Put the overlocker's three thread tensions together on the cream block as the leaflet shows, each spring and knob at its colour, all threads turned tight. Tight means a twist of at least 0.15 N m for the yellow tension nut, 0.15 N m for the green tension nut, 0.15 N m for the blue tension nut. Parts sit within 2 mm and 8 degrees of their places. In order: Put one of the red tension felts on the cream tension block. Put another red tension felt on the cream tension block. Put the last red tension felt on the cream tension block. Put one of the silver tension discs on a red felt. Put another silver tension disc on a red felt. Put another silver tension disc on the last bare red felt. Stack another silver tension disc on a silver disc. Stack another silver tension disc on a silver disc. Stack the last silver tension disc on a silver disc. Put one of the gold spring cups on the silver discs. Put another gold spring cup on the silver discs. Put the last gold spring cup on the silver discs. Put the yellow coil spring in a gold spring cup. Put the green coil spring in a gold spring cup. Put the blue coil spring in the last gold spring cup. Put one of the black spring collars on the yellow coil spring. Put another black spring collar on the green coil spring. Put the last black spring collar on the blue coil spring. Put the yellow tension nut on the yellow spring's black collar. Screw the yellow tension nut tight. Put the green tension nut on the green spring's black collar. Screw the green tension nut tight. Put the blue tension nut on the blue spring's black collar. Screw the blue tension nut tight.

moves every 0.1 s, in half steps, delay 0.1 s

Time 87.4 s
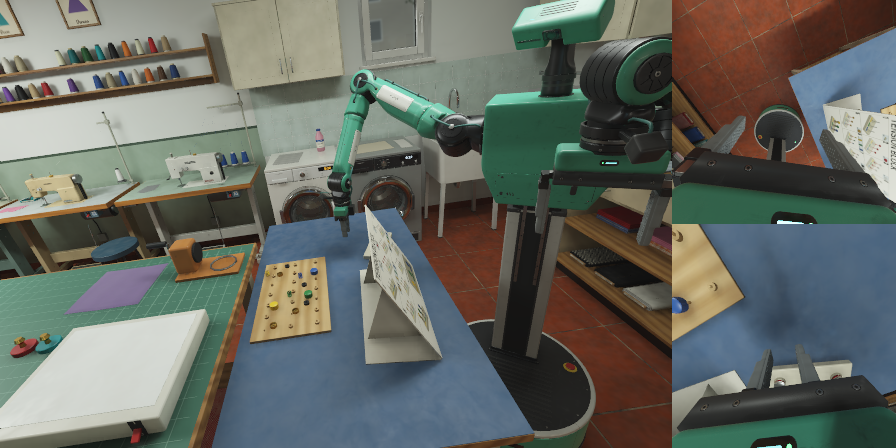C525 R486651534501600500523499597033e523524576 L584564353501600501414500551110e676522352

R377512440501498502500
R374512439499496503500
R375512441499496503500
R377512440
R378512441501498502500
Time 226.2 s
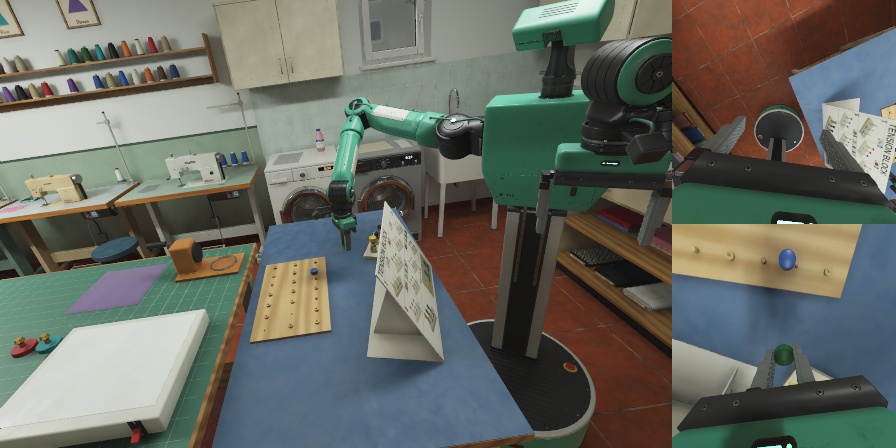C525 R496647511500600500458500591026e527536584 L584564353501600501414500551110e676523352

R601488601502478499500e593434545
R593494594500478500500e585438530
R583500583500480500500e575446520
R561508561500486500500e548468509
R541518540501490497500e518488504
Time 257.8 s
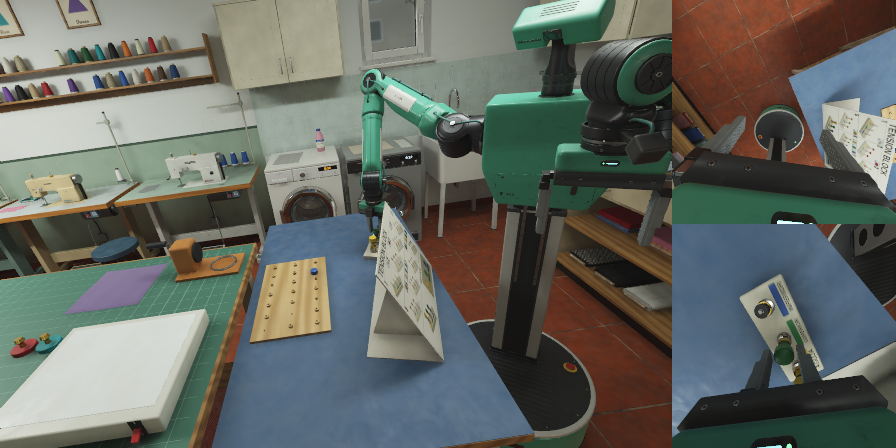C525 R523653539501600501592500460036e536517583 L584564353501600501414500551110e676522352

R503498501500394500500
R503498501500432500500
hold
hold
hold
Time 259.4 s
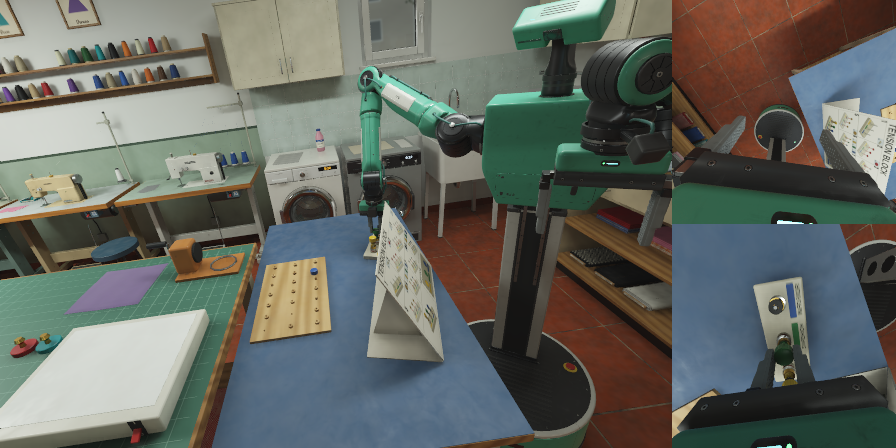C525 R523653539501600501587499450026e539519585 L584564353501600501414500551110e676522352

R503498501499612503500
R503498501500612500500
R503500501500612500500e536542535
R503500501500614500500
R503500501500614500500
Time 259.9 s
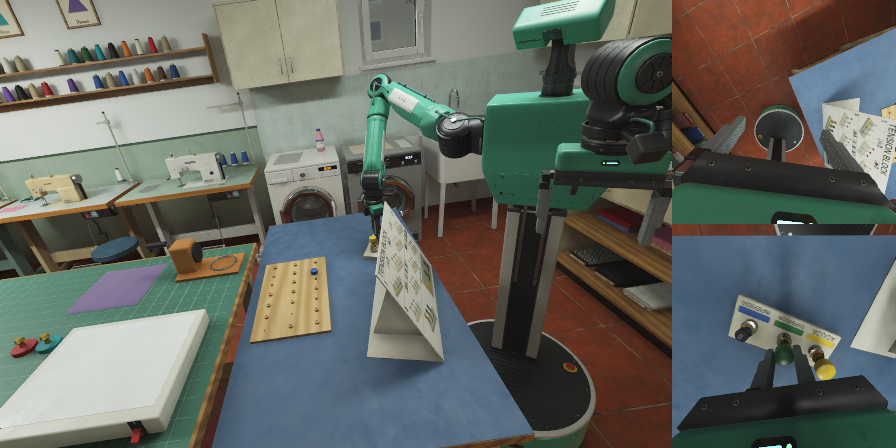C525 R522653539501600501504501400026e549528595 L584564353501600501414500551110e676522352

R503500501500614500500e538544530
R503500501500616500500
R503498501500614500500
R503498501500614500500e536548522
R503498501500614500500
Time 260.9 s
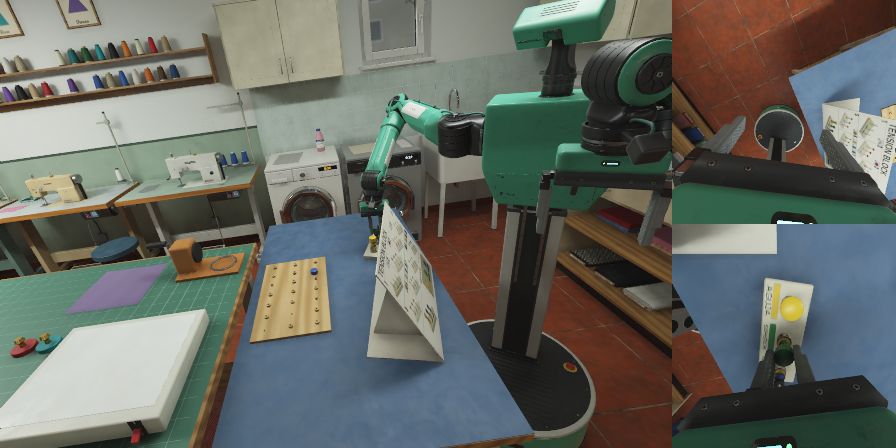C525 R522653539500600500400500502026e564547604 L584565353501600501414500551110e676523352

R505498502500500500510
hold
R503498501
hold
R500496500
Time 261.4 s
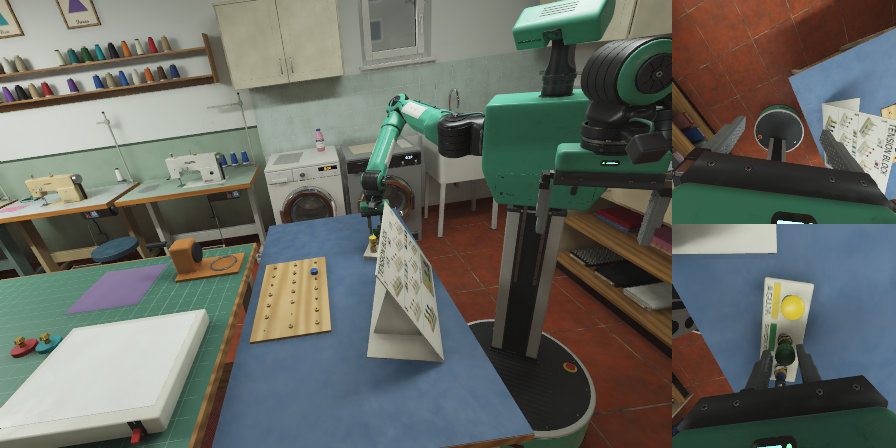C525 R523653539500600500400500502036e564546604 L584564353501600501414500551110e676523352

R503480501
R500464500500496500500
R483460489500468500500
R460468475500434500500e449482484
R432484461500406500500e414492472
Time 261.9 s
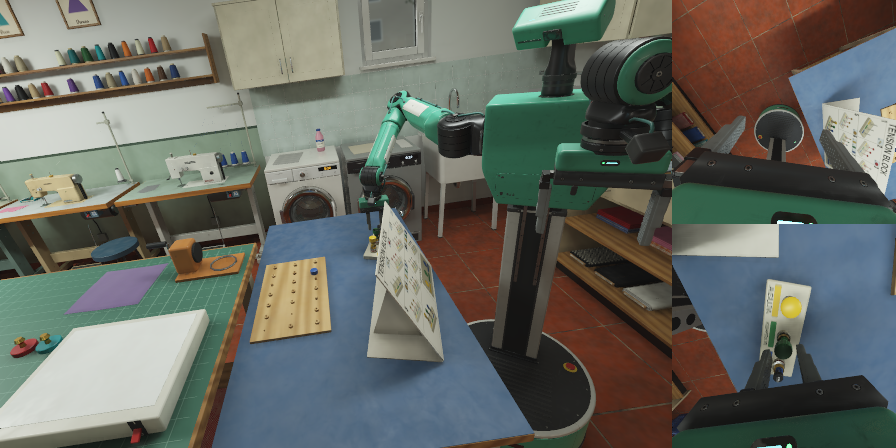C525 R520647537501600500401501487036e561542603 L584564353500600501414500551110e676522352

R414498450500390500500e397506465
R408506444500382500500e389512456
R409510446501382502500e397516452
R412514446499382503500e407522451
R413518448498380501500e411524445
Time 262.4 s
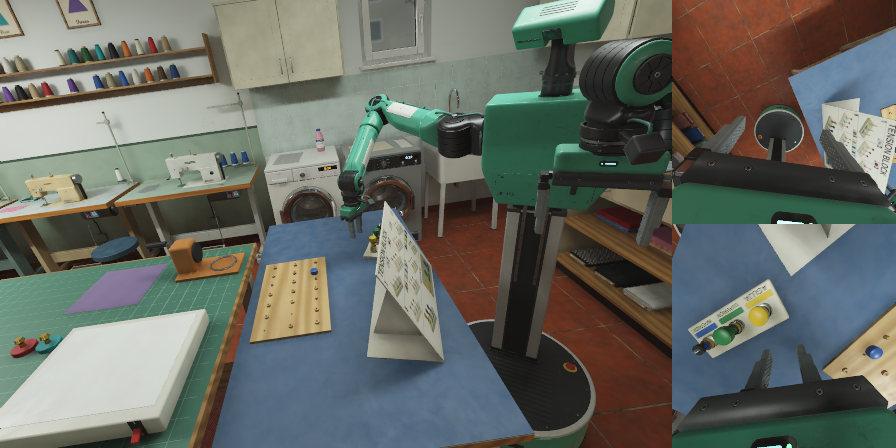C525 R497648524501600501459501409036e535545591 L583564353501600501414500551110e676522352

R413520448498380501500e416526442
R412522446499382503500e422530441
R409524446499382503500e423532434
R413526448501382502500e429532433
R421526451500390500500e438530435
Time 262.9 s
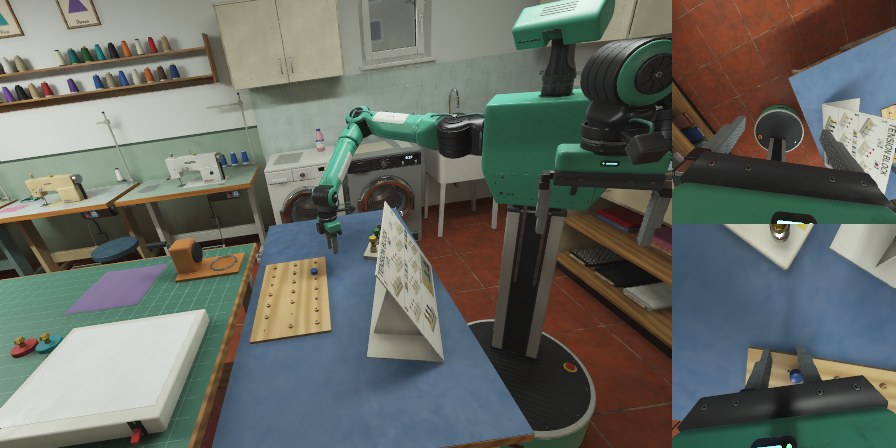C525 R473655509501600501561500420036e515552575 L584564353501600501414500551110e676522352

R432526459498402501500
R450526472498422501500
R471526483499444503500
R489516492501470502500
hold
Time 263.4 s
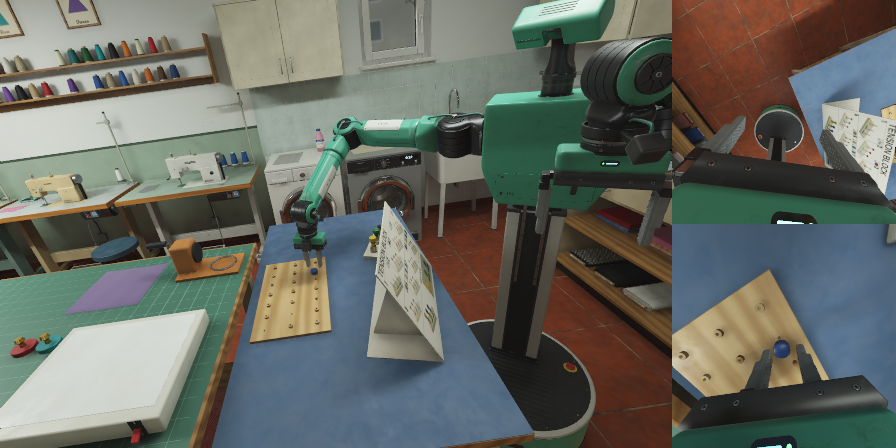C525 R459662501501600501598499479036e506557564 L584565353501600501414500551110e676522352

hold
hold
R501510502498500501500
R498524501
R500528500
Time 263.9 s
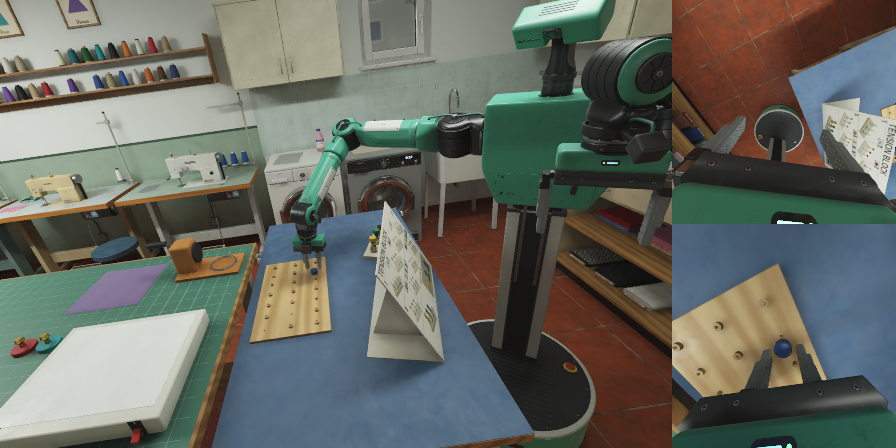C525 R459664500501600500598499481036e505557563 L584564353501600501414500551110e676522352

R502520499
R503510501501500502500
hold
hold
hold
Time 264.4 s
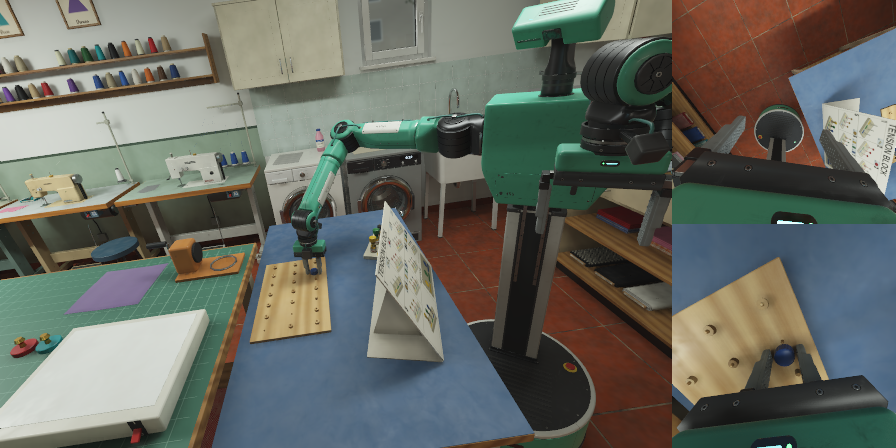C525 R459669500500600501598500481036e504558562 L584564353501600501414500551110e676522352

R503498501500500500464
hold
hold
hold
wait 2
R503474501
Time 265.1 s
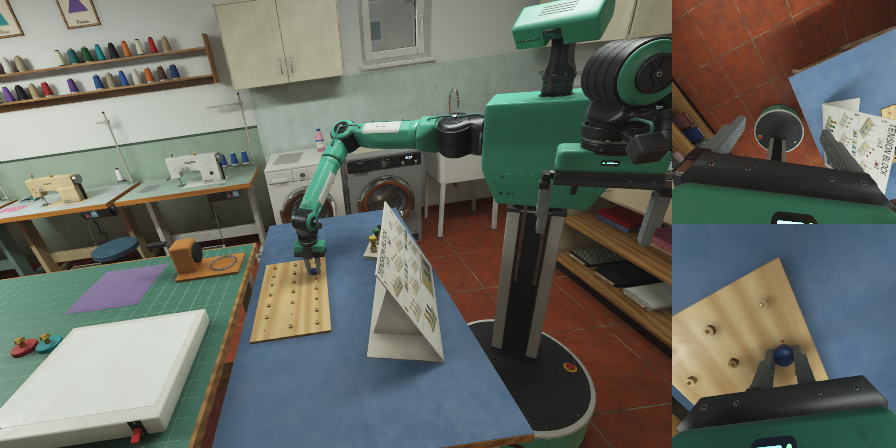C525 R459669500500600501598500481026e504558562 L584564353501600501414500551110e676522352

R506450504500496500500
R524442517500476500500
R549448533500450500500
R573456555500430500500e554478565
R592464570500418500500
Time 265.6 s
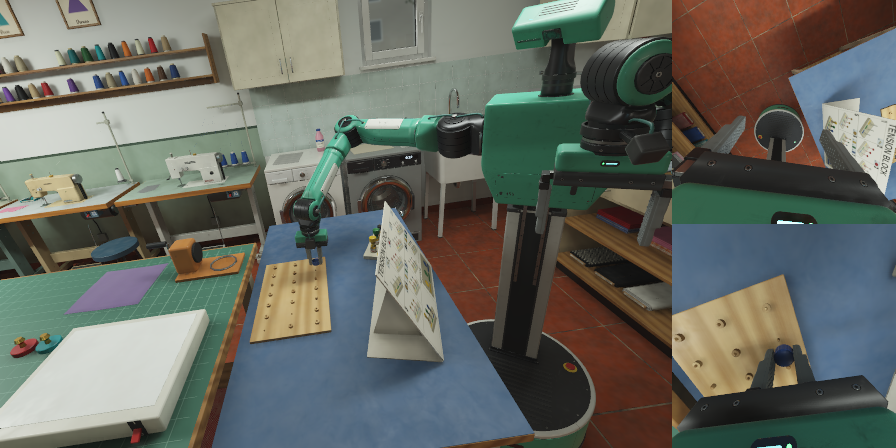C525 R465657505500600501600500506026e513553574 L584565353501600501414500551110e676522352

R601470574499414498500
R602472576501412497500
R602474576502410499500e584452558
R605474577502410499500e595452557
R605476577501412497500e594448546
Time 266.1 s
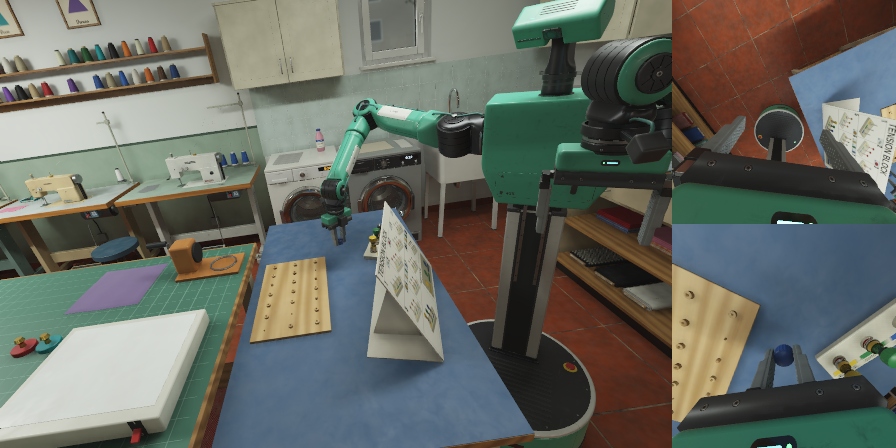C525 R491650525500600501565500576026e536541591 L584565353501600501414500551110e676522352

R603480578499412498500e595442536
R604486579499410498500e594436526
R602490576500412500500e592436518
R595494570502418499500e563422497
R584500563502426499500e520406469
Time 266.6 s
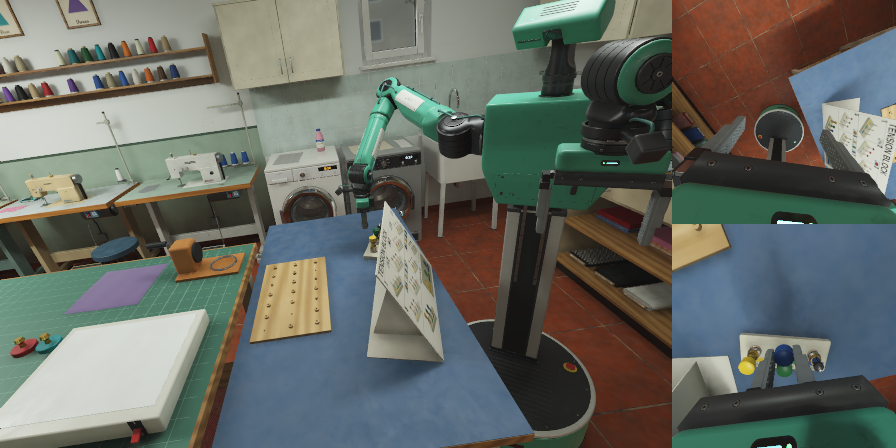C525 R517646545500600500491500600026e560523597 L584564353501600501414500551110e676522352

R562510547502442499500e481422458
R541518531500458500500e466454464
R522514516499478498500e474482480
Re487496493
hold
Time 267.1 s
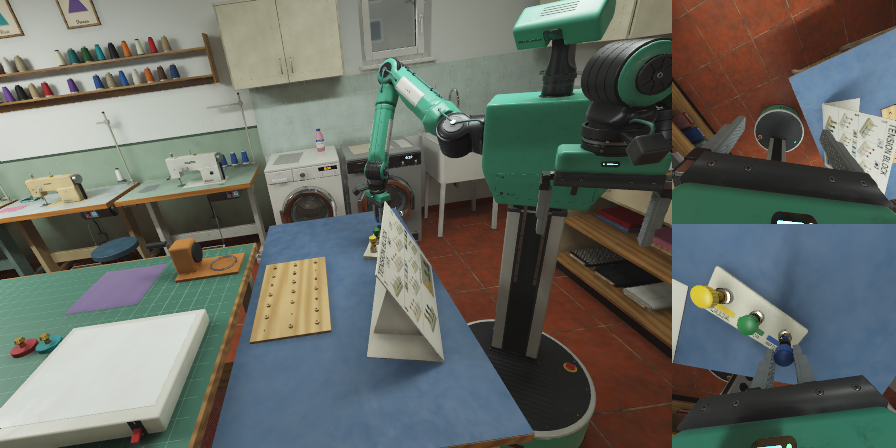C525 R528649554501600500454500589026e556512590 L583565353501600501414500551110e676522352

hold
R500506500501500502500e487506497
R497516499e475510495
R500516500e474508493
R501510502e478504493
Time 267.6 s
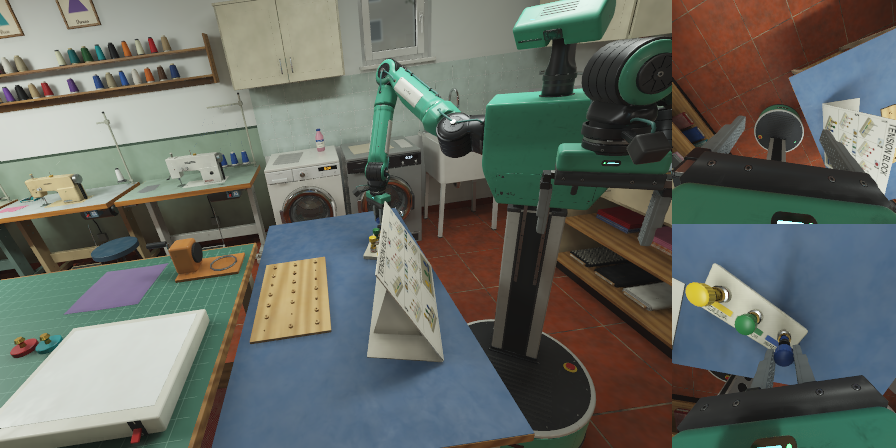C525 R528651554501600501454500589026e552513590 L584565353501600501414500551110e676523352

R504508503e485506497
R504510500
hold
hold
hold
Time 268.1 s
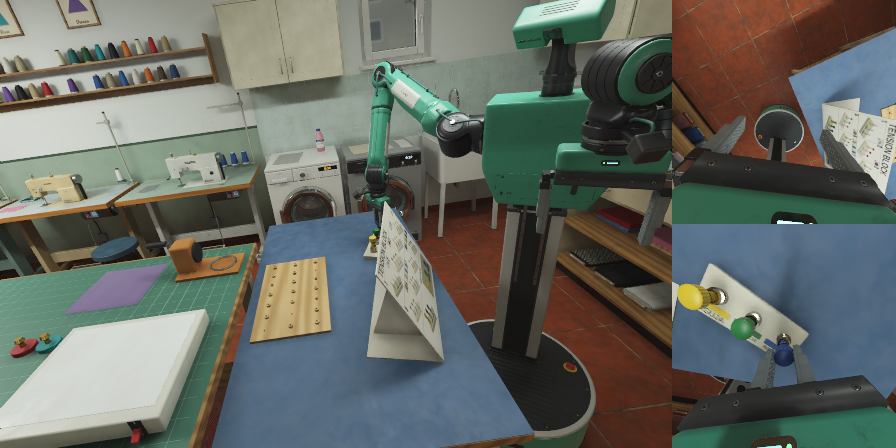C525 R528653554500600501454500589026e550514589 L584565353501600501414500551110e676522352

R505504502500548500500
R505504502500596500500e533530530
R505504502500620500500e524526521
R505504502500622500500e510516511
R504504500500622500500e504512507
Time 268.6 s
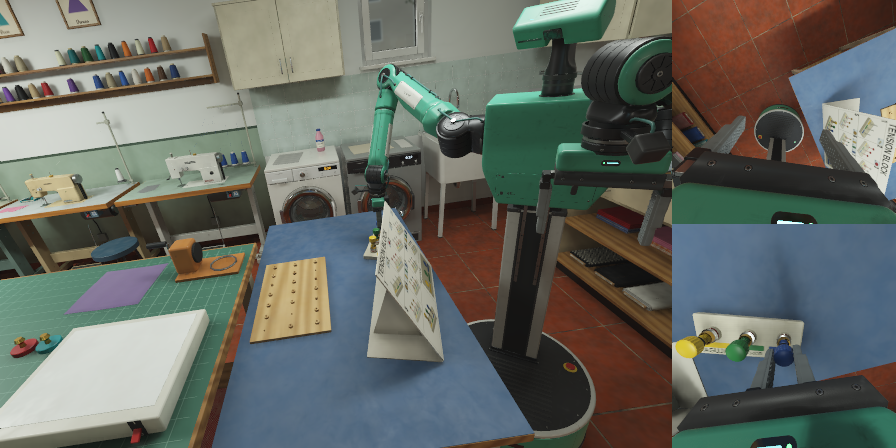C525 R528653554500600501528499596026e556518593 L584565353501600501414500551110e676523352

R504504500500622500500e501510506
R504504500498622501500e496506502
R505504502498622501500e496504500
R505504502500622500500e496504500
R505504502500622500500e498506501
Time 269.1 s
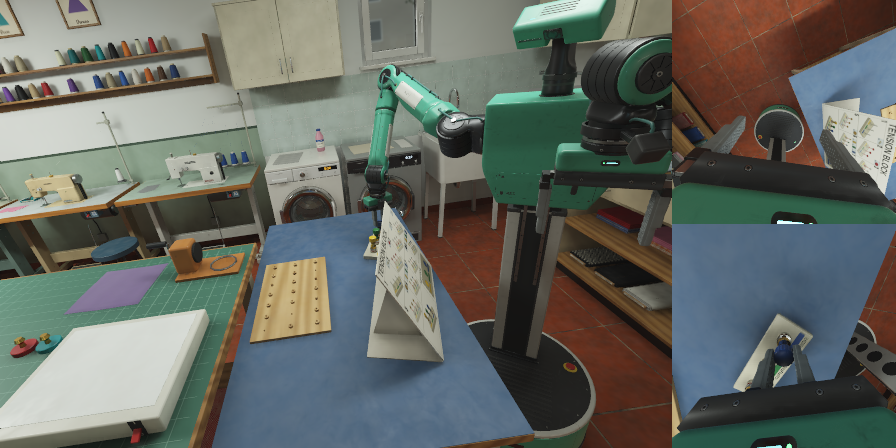C525 R528653554500600501598499520026e556518594 L584565353501600501414500551110e676522352

R505504502500622500500e499506503
R505504502500622500500e497506504
R505504502500622500500e493502499
R505504502500622500500e493502499
R505504502500622500500e496506502
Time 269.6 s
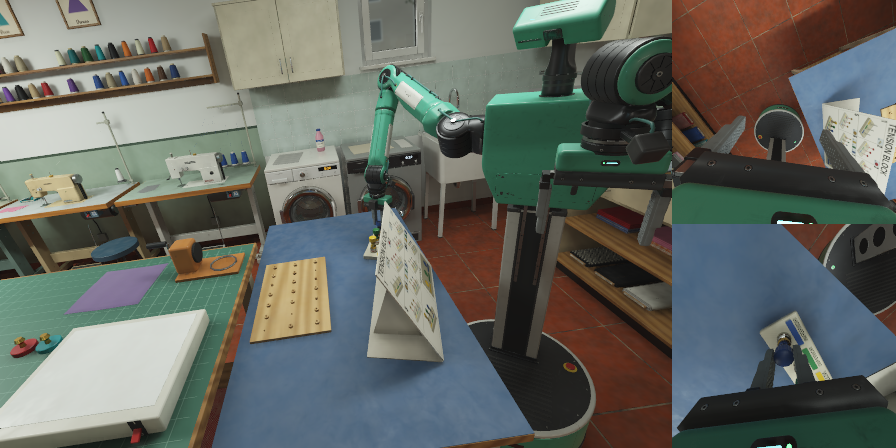C525 R528653554501600501563500422026e556518593 L584565353501600501414500551110e676523352

R505504502500622500500e504508507
R505504502500620500500e503510505
R505504502500622500500e503508505
R505504502500622500500e496504500
R505502502500622500500e493502499
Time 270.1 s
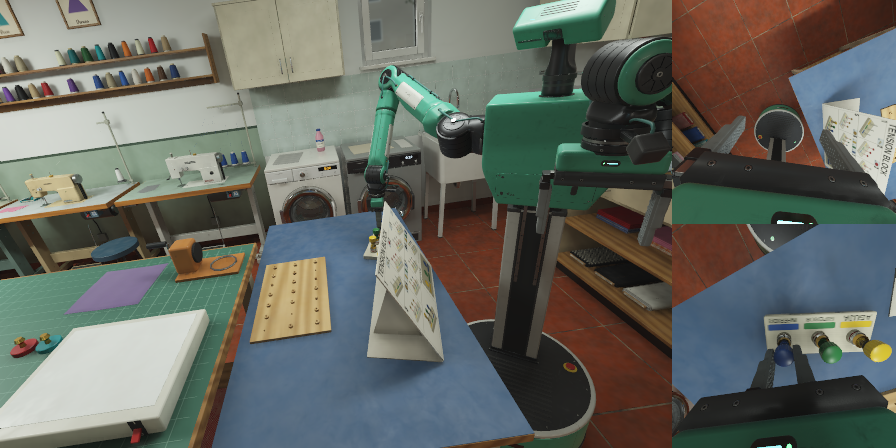C525 R528653554501600500460501408026e557518594 L584565353501600501414500551110e676522352

R505502502500622500500e496504500
R505502502500622500500e496504500
R505502502500622500500e515518512
R505502502500622500500
R505502502500622500500
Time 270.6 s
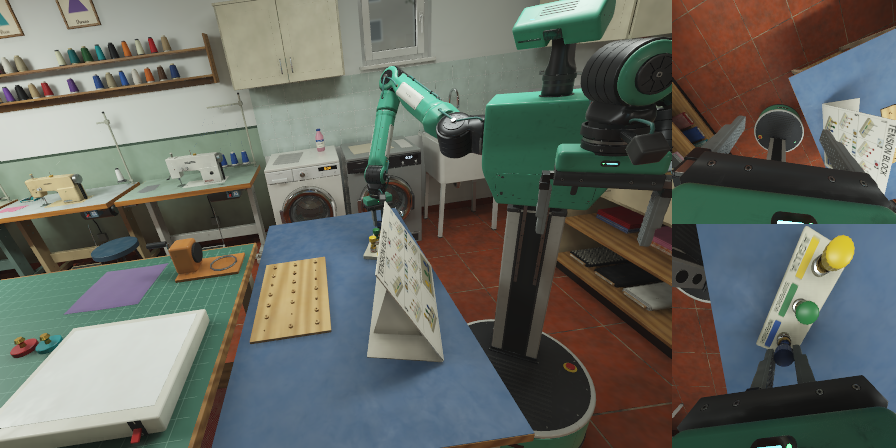C525 R528653554501600501400501504026e561521597 L584565353501600501414500551110e676522352

R507504501500614500500
R507504501500574500500
R507502501500530500500
hold
hold
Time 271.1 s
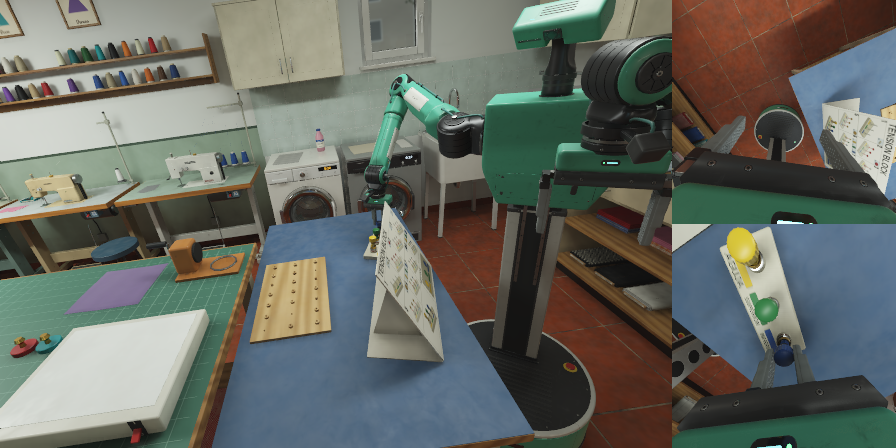C525 R528653554500600501411500545026e568528601 L584565353501600501414500551110e676522352

R507502501500500500510
hold
hold
R502500499
R502498499500492500500
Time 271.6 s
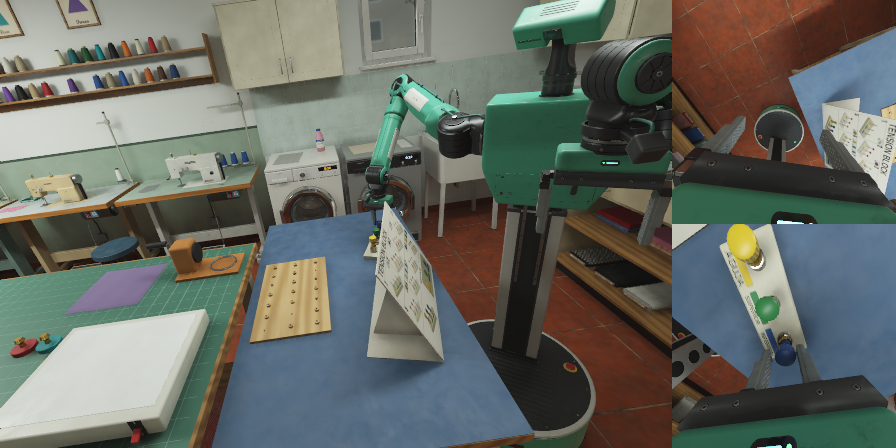C525 R528653554500600501411500545036e568529601 L584564353501600501414500551110e676522352

R500498500500454500500
R501498502500412500500
R501498502500390500500
R503496501500386500500
R502496499500386500500
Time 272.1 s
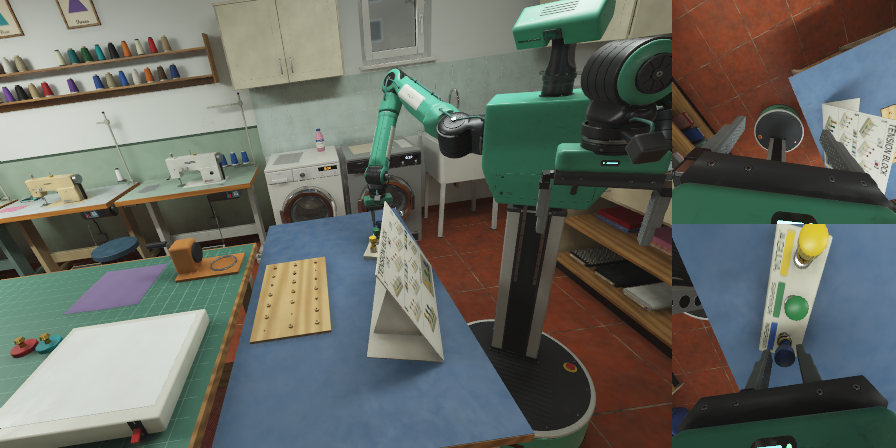C525 R528653554501600501403501474036e558520595 L584565353501600501414500551110e676522352

R502496499500384500500
R503498501500384500500e433462449
R501498502500384500500
R501498502500386500500e436470445
R500498500500386500500e440474445
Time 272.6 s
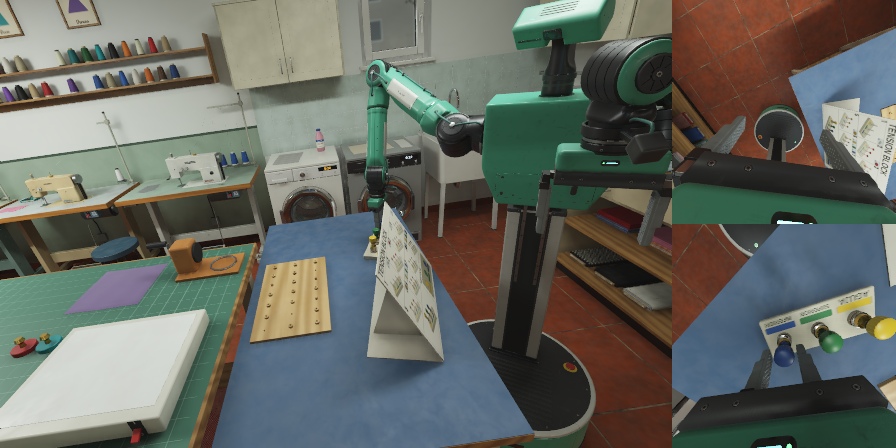C525 R528653554501600501474501403036e541510582 L584564353501600501414500551110e676522352

R502498499500384500500e443480446
R502496499500386500500
R503496501498386501500e458488454
R503498501498386501500
R503498501500388500500e479496477
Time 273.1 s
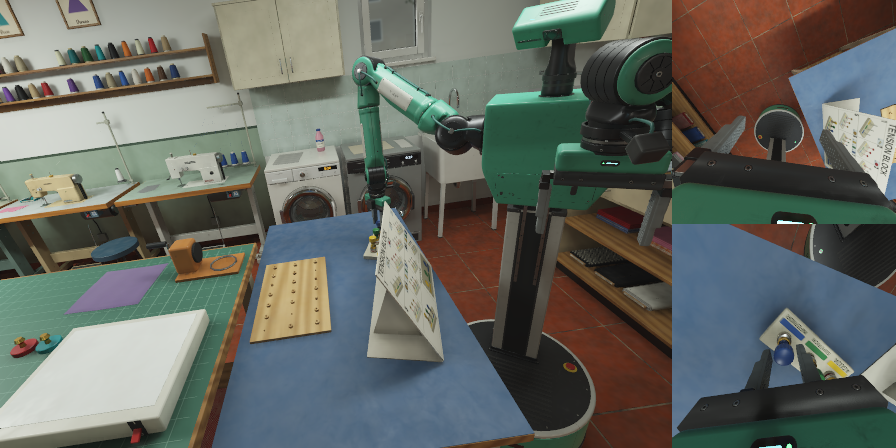C525 R528653554501600500571500430036e529506569 L584565353501600501414500551110e676522352

R503498501500386500500e491500491
R503498501500386500500e496500497
R503498501500386500500e497500499
R503498501500386500500e496500497
R501498502500386500500e498500496
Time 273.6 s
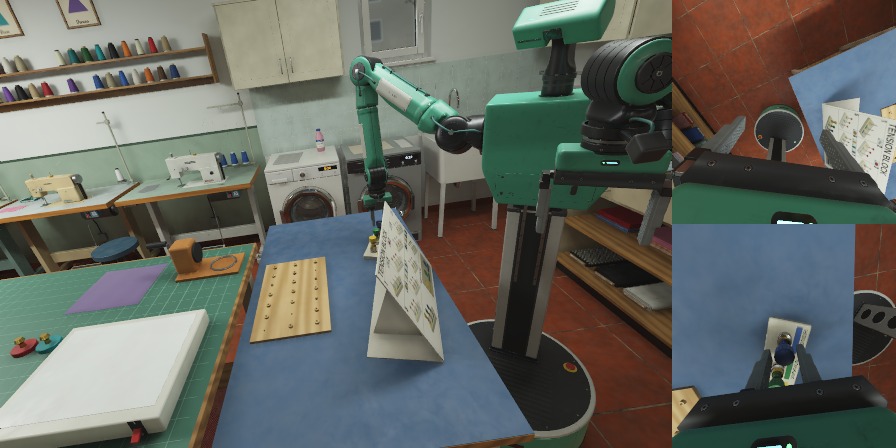C525 R528653554501600500597499525036e528505569 L584564353501600501414500551110e676522352

R501498502500384500500e498500496
R502496499500384500500e498500496
R503496501501384502500e496500497
R503498501501386502500e496500497
R503498501502384499500e496502497
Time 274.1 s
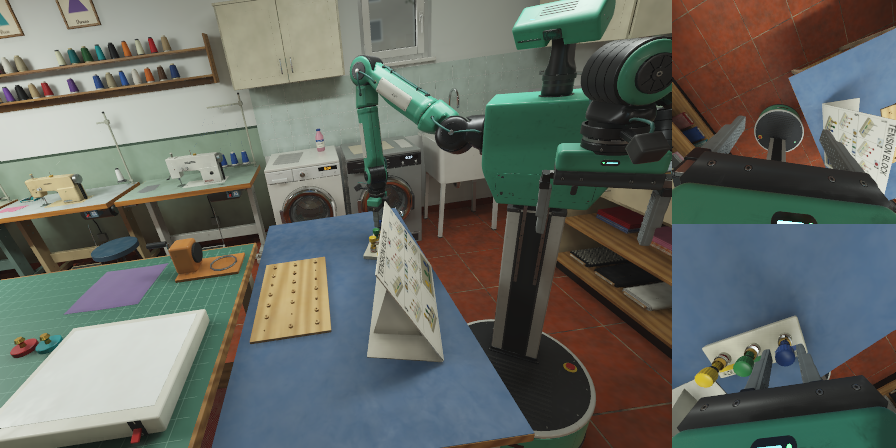C525 R528652554500600500526500596036e529505568 L584564353501600501414500551110e676522352

R503498501502392499500e496502497
R503498501500432500500
R503500501500474500500
R503498501
hold
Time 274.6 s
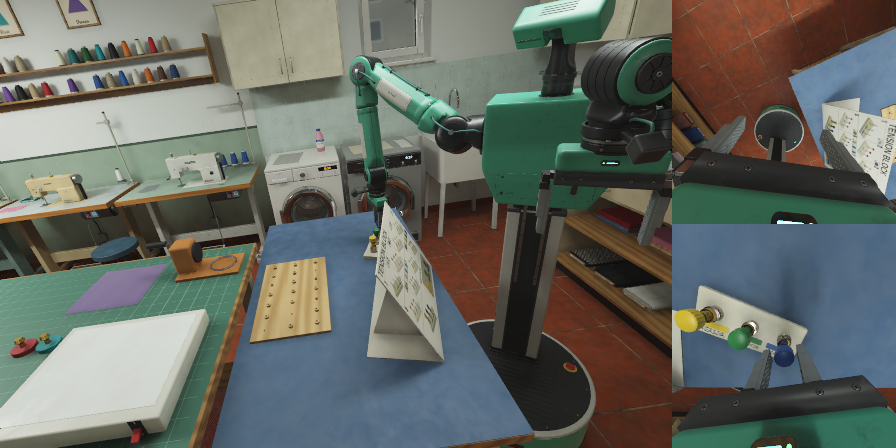C525 R528652554501600501475500597036e528505568 L584564353501600501414500551110e676522352

R503498501500500500464
hold
hold
hold
R503498501500508500500
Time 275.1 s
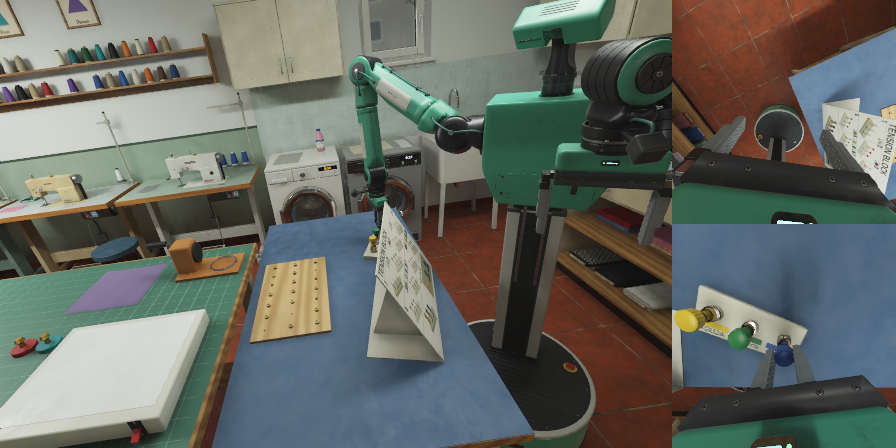C525 R528652554501600501476500597026e528505568 L584564353501600501414500551110e676522352

R503498501500546500500
R503498501500588500500
R504498500498610501500
R504498500499614503500e551518555
R504498500498616501500e560522559
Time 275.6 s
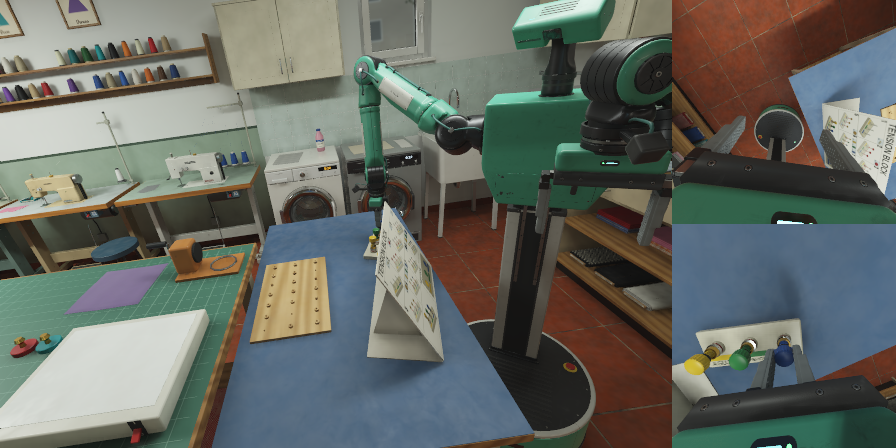C525 R528652555501600501547499588026e535507576 L584564353501600501414500551110e676522352

R504498500498616501500
R504498498498616501500
R504498498498614501500
R504500498498614501500
R503500496499614503500
